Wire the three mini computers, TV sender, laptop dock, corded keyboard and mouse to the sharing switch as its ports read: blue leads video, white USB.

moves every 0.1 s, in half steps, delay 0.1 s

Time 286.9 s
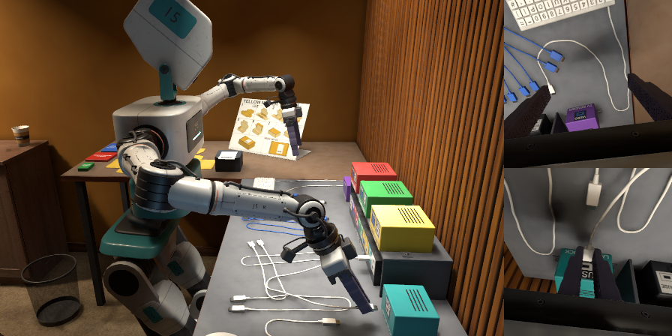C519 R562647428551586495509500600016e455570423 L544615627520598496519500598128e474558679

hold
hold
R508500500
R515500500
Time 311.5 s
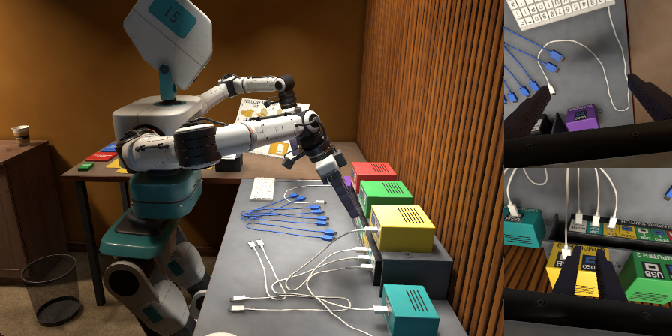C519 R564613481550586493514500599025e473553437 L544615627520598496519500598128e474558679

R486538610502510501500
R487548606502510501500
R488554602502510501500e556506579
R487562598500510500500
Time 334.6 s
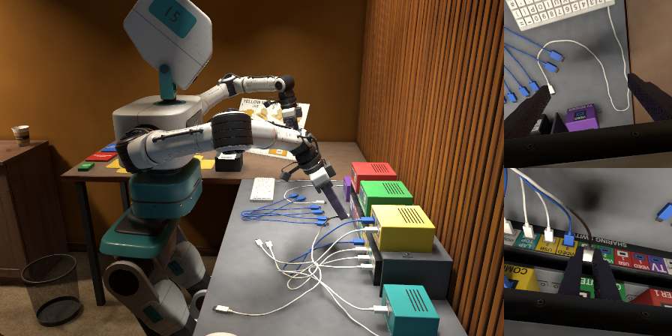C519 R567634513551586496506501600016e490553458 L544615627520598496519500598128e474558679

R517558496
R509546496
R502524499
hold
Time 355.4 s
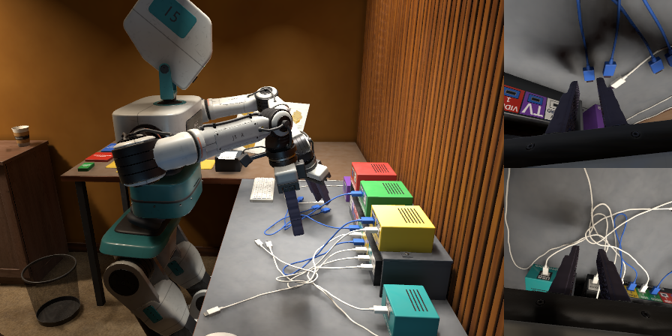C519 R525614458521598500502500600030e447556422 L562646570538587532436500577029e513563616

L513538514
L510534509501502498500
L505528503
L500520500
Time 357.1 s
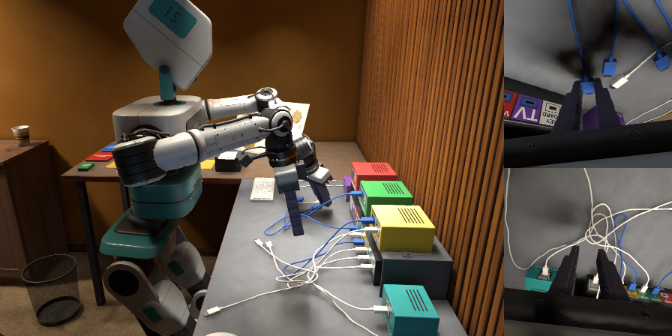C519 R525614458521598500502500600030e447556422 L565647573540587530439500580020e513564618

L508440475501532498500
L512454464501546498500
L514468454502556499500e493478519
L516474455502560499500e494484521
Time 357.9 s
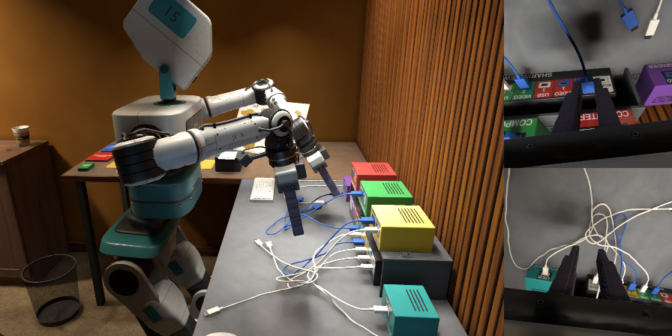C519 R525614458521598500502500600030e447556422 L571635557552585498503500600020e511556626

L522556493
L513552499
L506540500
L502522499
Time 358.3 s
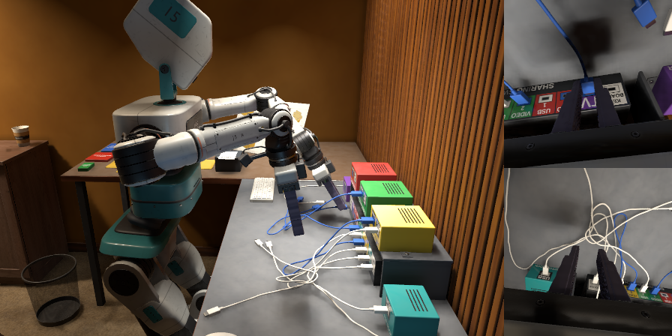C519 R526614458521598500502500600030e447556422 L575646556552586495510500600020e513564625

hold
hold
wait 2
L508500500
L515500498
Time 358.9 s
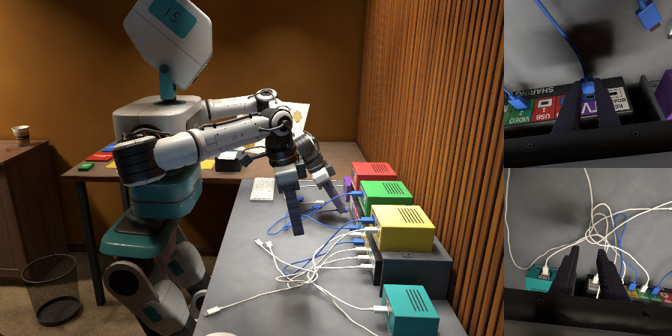C519 R526614458521598500502500600030e447556422 L576648556552585495510500600020e513566624

L515500498e500496494
L515498498
L517496498499500498500
L521496499
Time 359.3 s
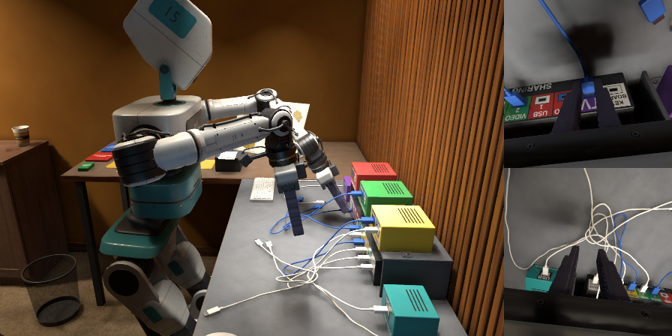C519 R525614458521598500502500600030e447556422 L579648555551586495510500600020e513566623

L525496498499500496500
L529494499500500494500
L523494500
L523494500
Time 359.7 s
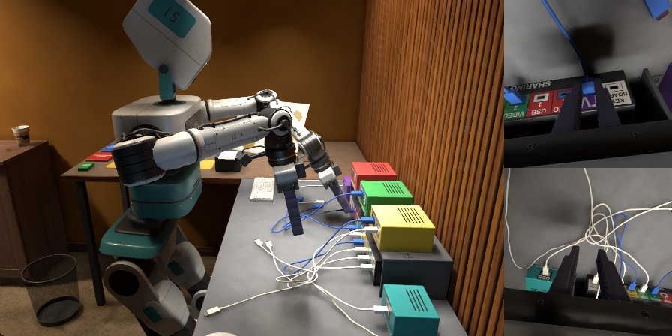C519 R525614458521598499502500600030e447556422 L580648555551586495510500600020e513566622

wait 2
L515496500499500496500
L508498500
L504500501499500498500
L499500502500500500510
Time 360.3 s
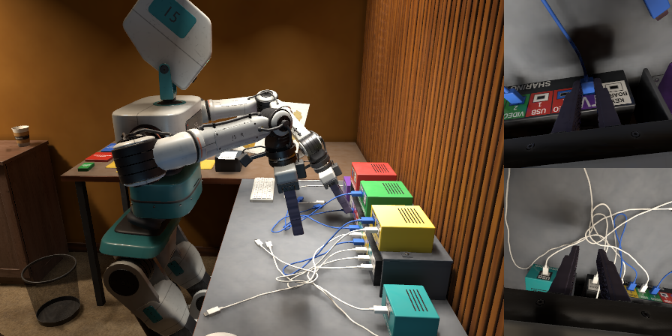C519 R525614458521598500502500600030e447556422 L580648555551586495510500600020e513566622

L498500501
hold
hold
hold
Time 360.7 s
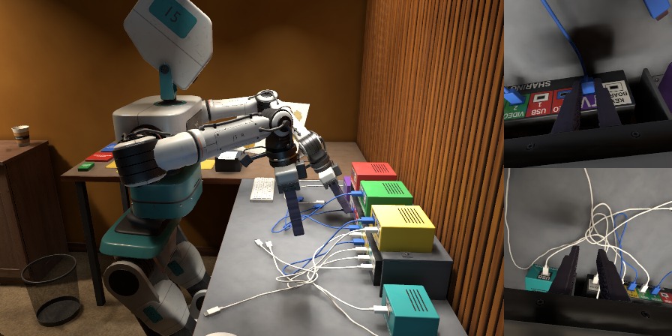C519 R526614458521598500502500600030e447556422 L580648555551586495510500600029e513566622

hold
hold
hold
L487484501
L472468505500496500500
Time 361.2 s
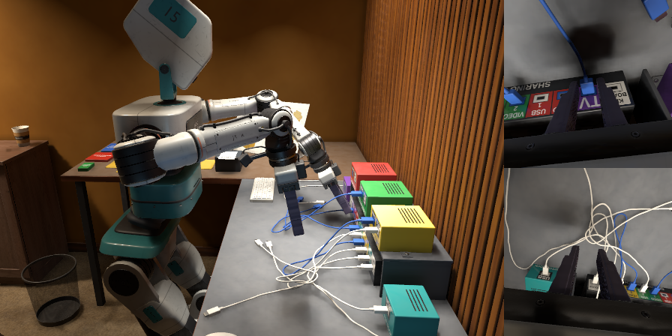C519 R526614458521598500502500600030e447556422 L580648555551586495510500600030e513566622

L455464523500480500500e493466519
L443472545499464502500e491462518
L438488562499450502500
L440502571499440502500
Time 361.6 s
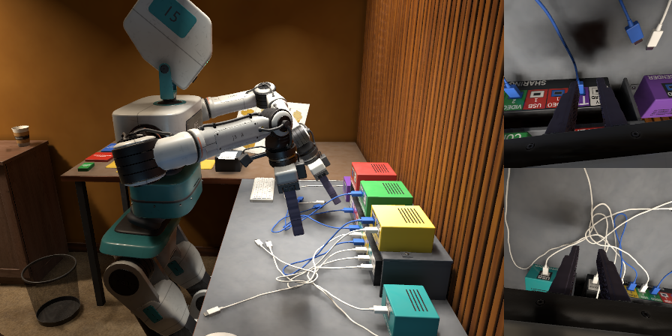C519 R525614458521598500502500600030e447556422 L569641562551586504491501600030e512560626

L444508572501438502500
L447510567501442502500
L461520548501458502500
L478528527499476502500
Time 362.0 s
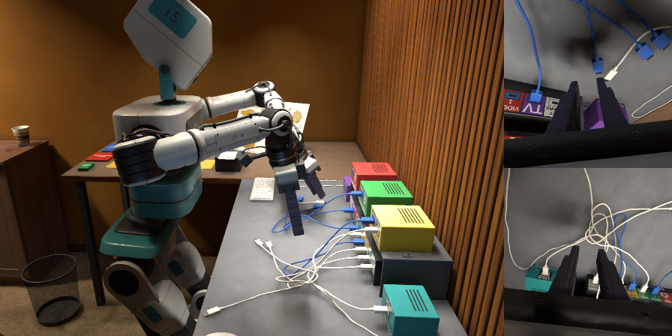C519 R525614458521598500502500600030e447556422 L557642576544586525450501587030e511559629

L491522512500490500500
L497508503e501498496
Le500492492
hold
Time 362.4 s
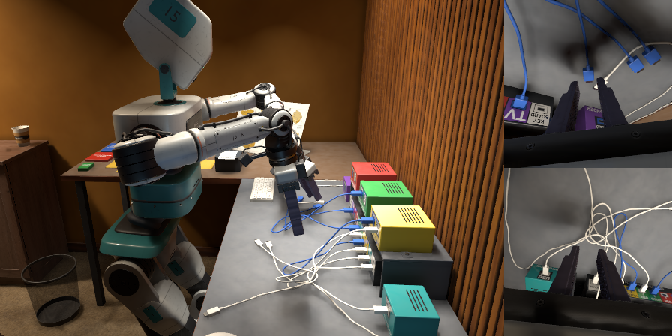C519 R526614458521598500502500600030e447556422 L555646579542586528444501583030e512561629

hold
L509514506499504502500
L515528512501510502500
L515536514502510501500
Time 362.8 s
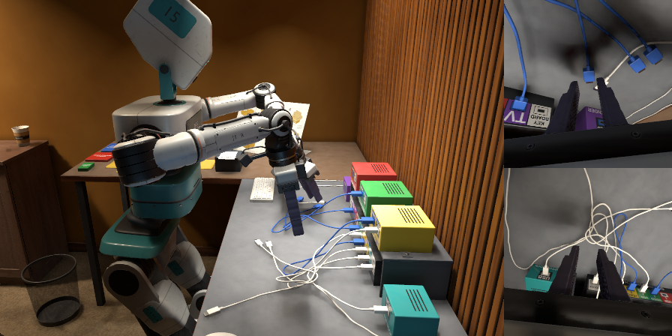C519 R525614458521598500502500600030e447556422 L557648579542587527446500584030e512561629

L512536509500508500500
L507532506
L503524503
L500514500
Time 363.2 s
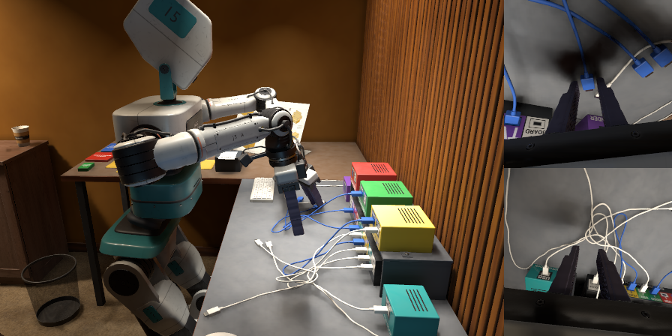C519 R526614458521598500502500600030e447556422 L559655581543587525450499587030e512565630

hold
hold
L500500500500500500470
hold
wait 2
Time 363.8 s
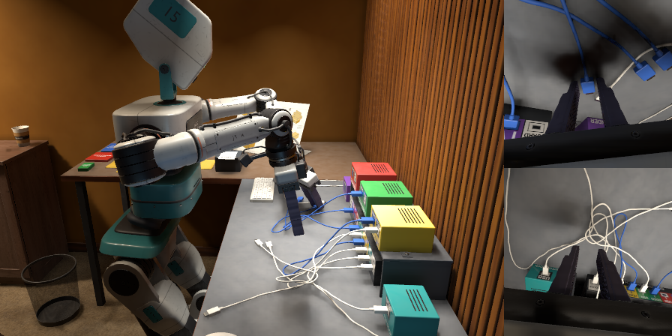C519 R526614458521598500502500600030e447556422 L559656581543587525450500587030e512566630

hold
hold
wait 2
L500482500
L501464502500502500500
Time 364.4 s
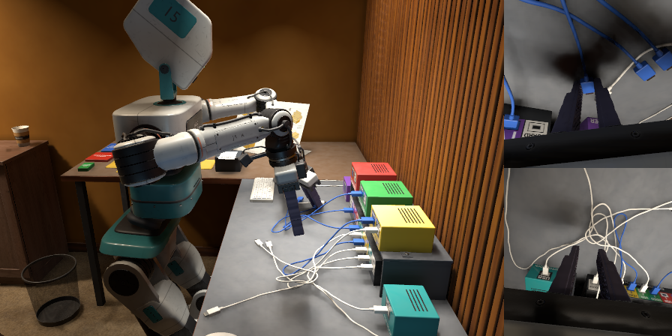C519 R526614458521598500502500600030e447556422 L559656581543587525450499587020e512566630

L508452517500512500500
L517450538500524500500e476462560
L530462559500540500500
L538478576501552498500
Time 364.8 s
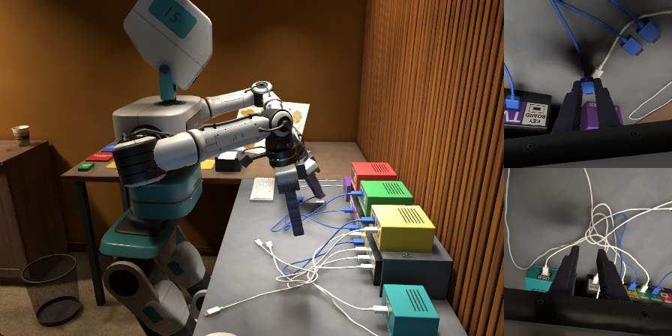C519 R525614458521598500502500600030e447556422 L561646587546587519462500593020e509560638

L541488581501556498500
L540490577501554498500e437502597
L543504557501540498500
L549518535501526498500
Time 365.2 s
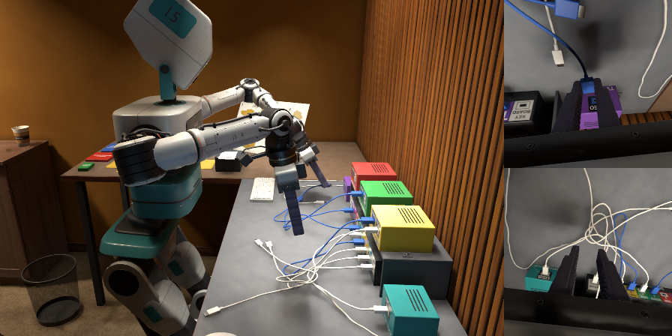C519 R526614458521598500502500600030e447556422 L570643604551586499501500600020e497560661

L546524514
L537520501
L519510497
L506502500
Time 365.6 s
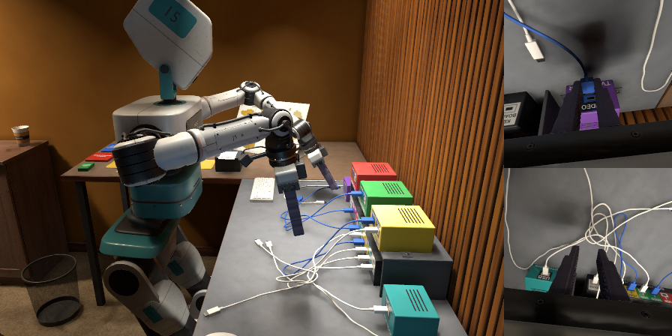C519 R526614458521598500502500600030e447556422 L579648606551586495509500600020e497563662

L500498500500502500500
hold
L500500500
L502500499
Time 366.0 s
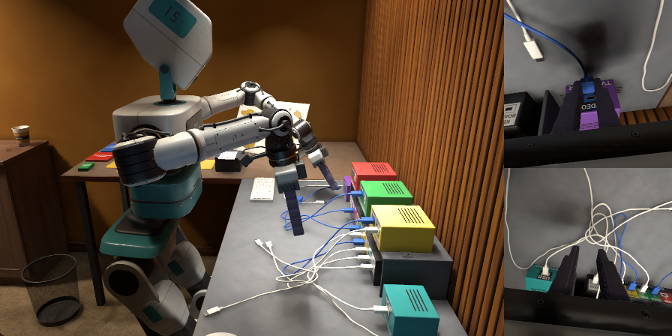C519 R526614458521598500502500600030e447556422 L579648606551586495510500600020e497563661

L509500498
L515500498
L516500500
L515500500
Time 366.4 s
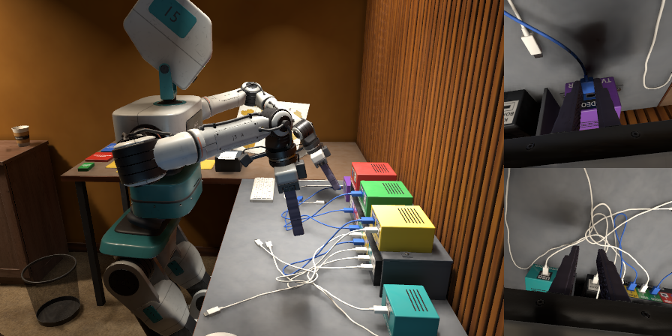C519 R526614458521598500502500600030e447556422 L582648606551586495510500600020e498563660

L513500499501498498500
L513498497
L517496498499500498500
L523496498499502496500e507496489
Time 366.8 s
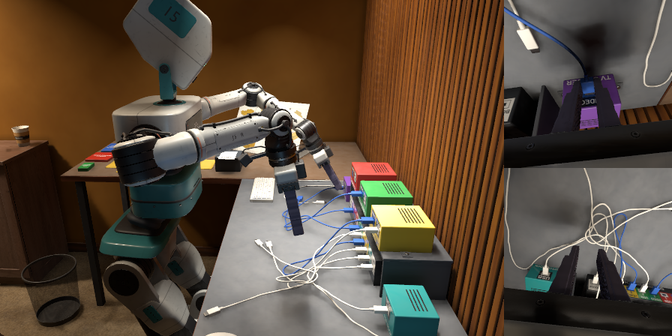C519 R525614458521598500502500600030e447556422 L583648606551586496509500600020e499564658

L528494497
L530494497500500494500
L525494498
hold
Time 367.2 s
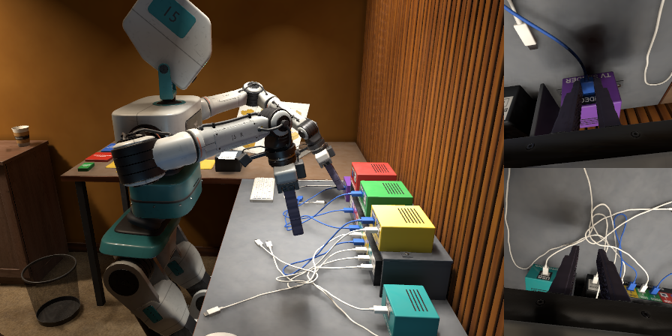C519 R525614458521598500502500600030e447556422 L585648606550586496509500600020e500563657

hold
L517496498498500493500
L509498498499500496500
L504498499
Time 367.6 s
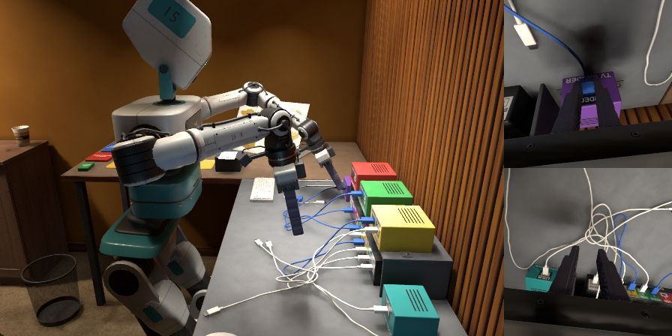C519 R525614458521598500502500600030e447556422 L585648606550586495509500600020e500563657

L500500500499500498510
hold
L499500498500500500500
hold
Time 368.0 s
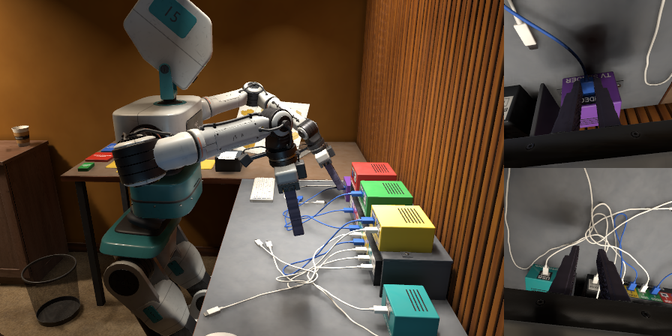C519 R526614458521598500502500600030e447556422 L585648606551586495509500600020e500563658

hold
hold
hold
hold
L487484503
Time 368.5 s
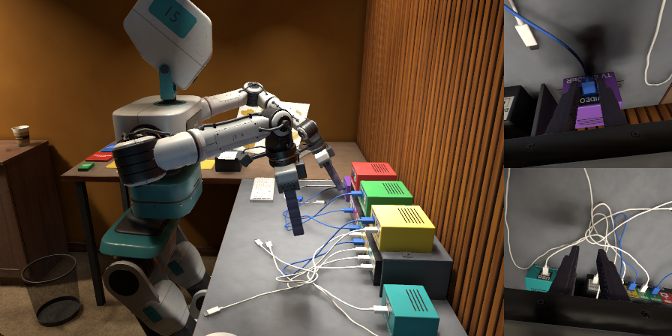C519 R526614458521598500502500600030e447556422 L585648606551586495509500600030e500563657

L472470503500496500500
L455464499500480500500
L442470493499462502500
L443482489500448500500e513476474
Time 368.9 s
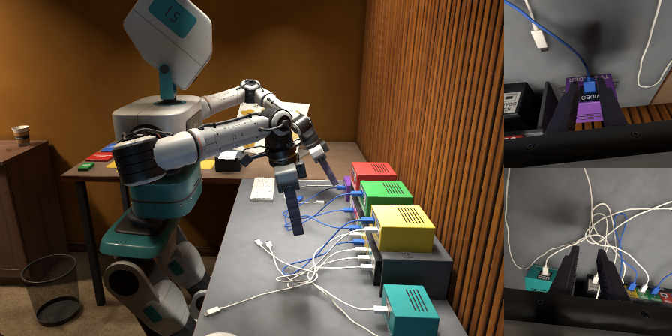C519 R525614458521598500502500600030e447556422 L577642606551586500499500600030e497560660

L446496486500440500500e526480455
L448504486499438502500e531486444
L446506486499436502500
L446504486500436500500
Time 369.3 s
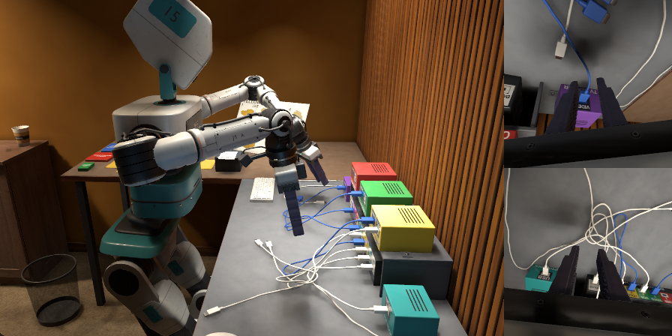C519 R525614458521598499502500600030e447556422 L565641603545586522456500590030e502556652

L446504486499436502500
L448504486499438502500
L446504484500438500500e520504445
L446504484500438500500e517506449
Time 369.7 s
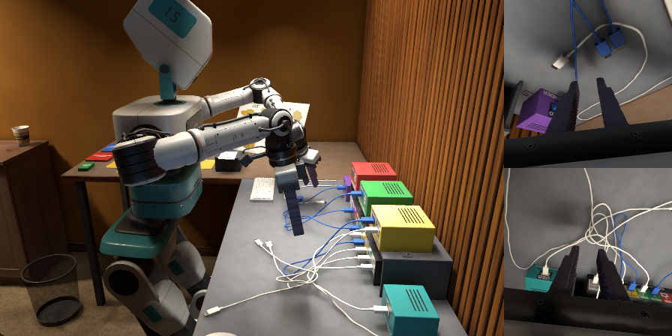C519 R526614458521598499502500600030e447556422 L553641599530586540420500559030e508557640

L450504485500440500500e513508458
L461518490498456501500
L477526494500474500500
L490520497500488500500
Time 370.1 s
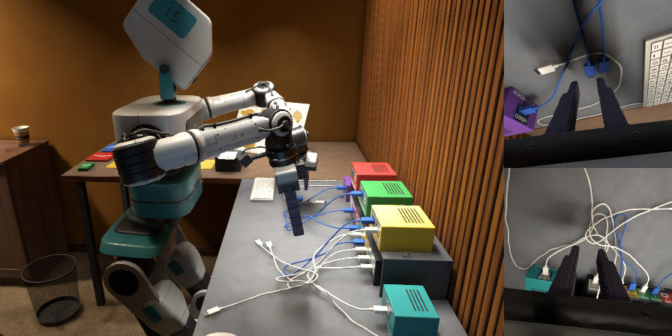C519 R525614458521598499502500600030e447556422 L544644597513587548403500525030e511559631

hold
hold
hold
L512508509500504500500
L524518519500506500500
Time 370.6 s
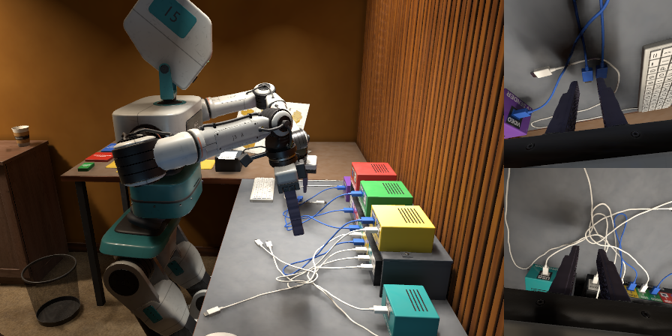C519 R526614458521598500502500600030e447556422 L543646596511587549402500522030e511561630

L529528522500508500500
L527530522500508500500
L519528515500506500500
L509524506
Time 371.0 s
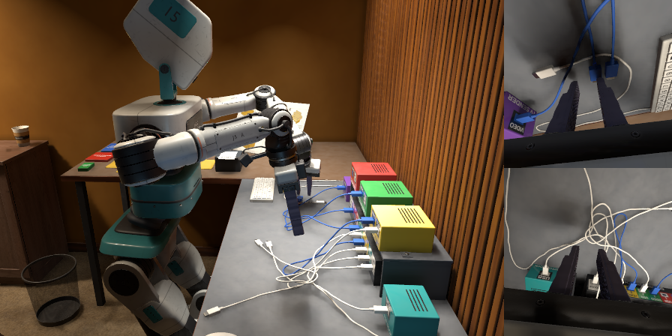C519 R526614458521598500502500600030e447556422 L549651601513587548404500527030e511564632

L502516501
L502506501
L511506505
L520506511
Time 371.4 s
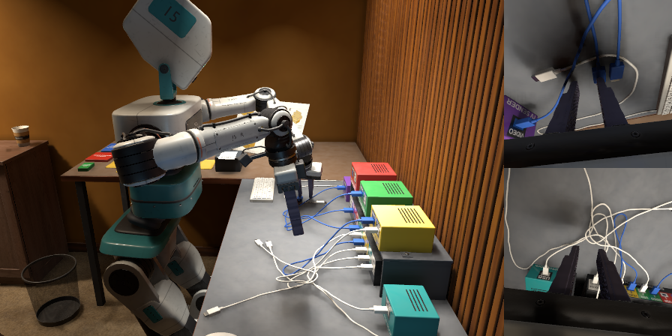C519 R525614458521598500502500600030e447556422 L550654602514587548404500528030e512566632

L525506515
L523506514
L516506510
L507504506
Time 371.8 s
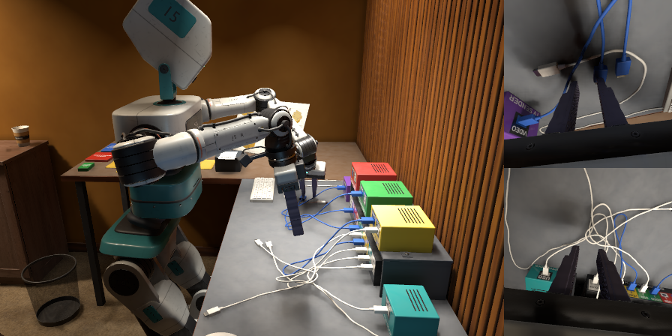C519 R525614458521598500502500600030e447556422 L554654604513587548404499528030e512566632

L501492502
L496478499e497482503
L483470487e495472503
L470470480
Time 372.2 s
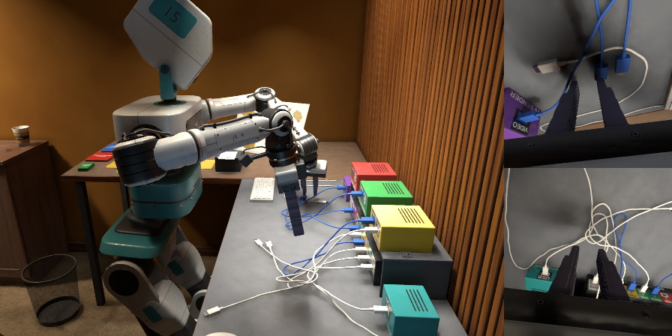C519 R526614458521598500502500600030e447556422 L554652604514587548404500528030e511565633

L468474479
L472480480500500500500
L484490490
L495496497
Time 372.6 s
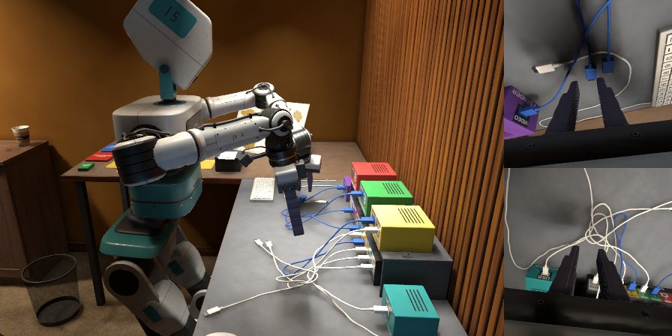C519 R526614458521598500502500600030e447556422 L548646600514587548404500528030e511561632

L500500500
hold
L502502501
L511510507500504500500
L519520513500508500500
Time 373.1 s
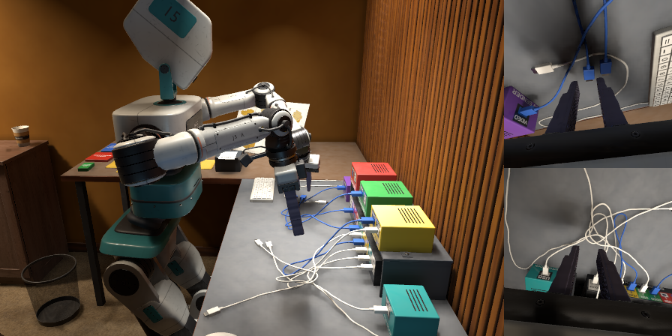C519 R525614458521598500502500600030e447556422 L547646599514587548404500528030e511561632

L524528519500508500500
L525532517500508500500
L517530513500506500500
L509524506
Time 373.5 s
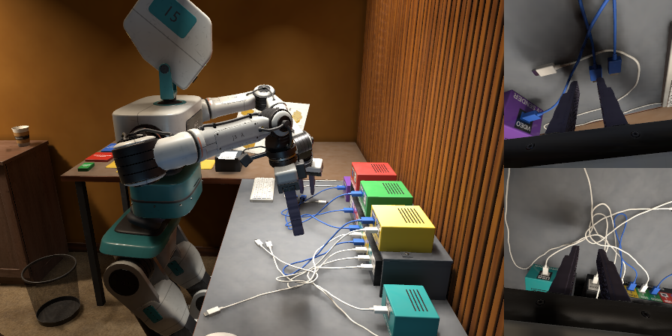C519 R526614458521598500502500600030e447556422 L552651603517587547406500534030e511564634

L501514502
L502508501
L508508502
L513508505
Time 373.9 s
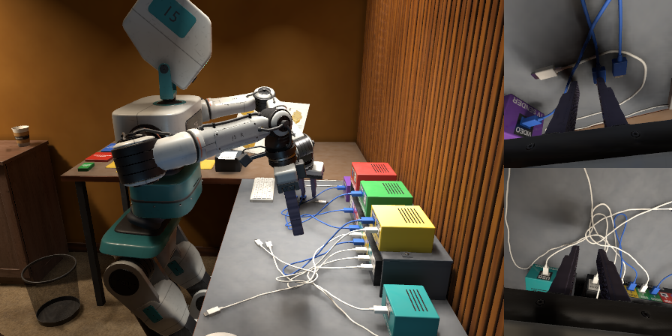C519 R525614458521598500502500600030e447556422 L553654604517587547406500535030e511565634

L518508509
L518508509
L513508507
L507504506
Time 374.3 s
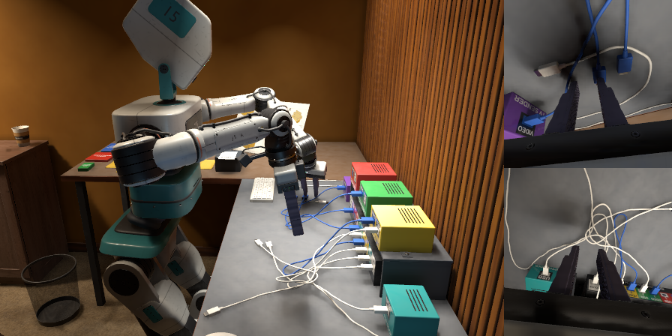C519 R525614458521598500502500600030e447556422 L556654604517587547406499535030e511566633

L501492502
L496480499e498482501
L484470490
L472468482
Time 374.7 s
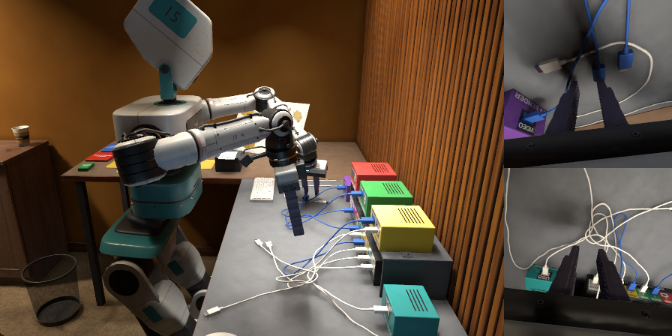C519 R526614458521598500502500600030e447556422 L556652605517587547406500535030e511564634

L467474483
L471482484
L484490492
L495496497
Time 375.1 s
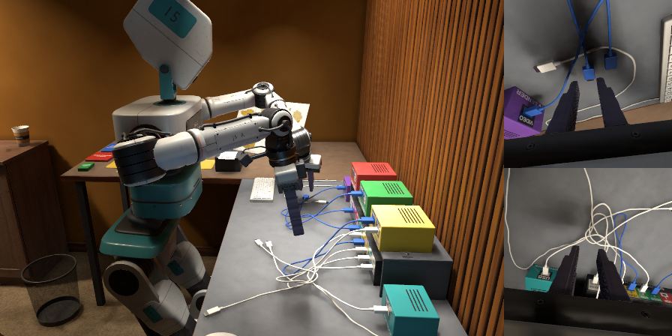C519 R526614458521598500502500600030e447556422 L550646601518587546406500535030e510561634

hold
hold
L504516507
L507532514
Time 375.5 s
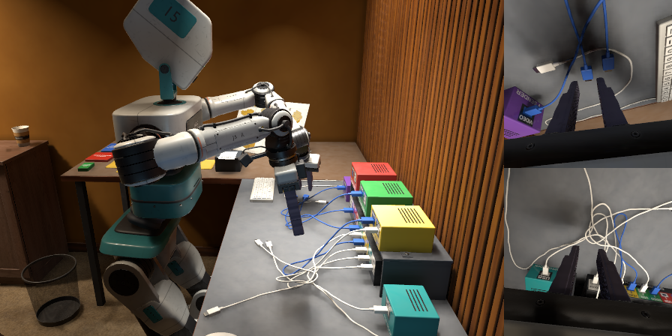C519 R525614458521598500502500600030e447556422 L549646601518587547406500535030e510560634

L506538516
L505536512
L504532507
L501526502e504510491
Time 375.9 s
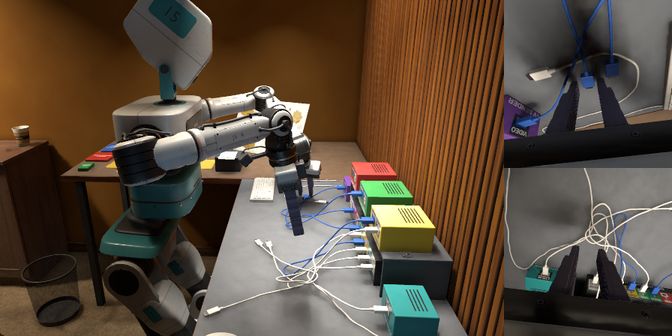C519 R525614458521598500502500600030e447556422 L551654604517587547406500535030e511564635

L500514500
hold
hold
L498502499500500500470
hold
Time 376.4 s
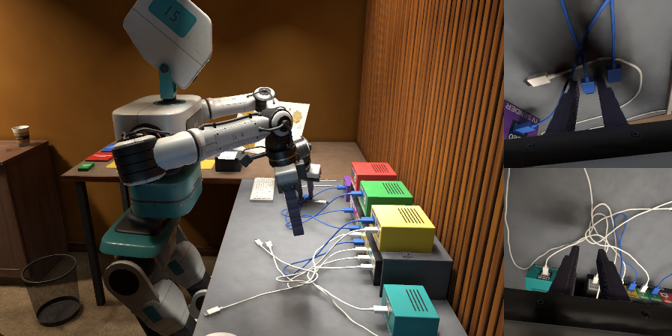C519 R525614458521598500502500600030e447556422 L551656604518587547406500535030e511566634

hold
hold
hold
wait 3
L502480501
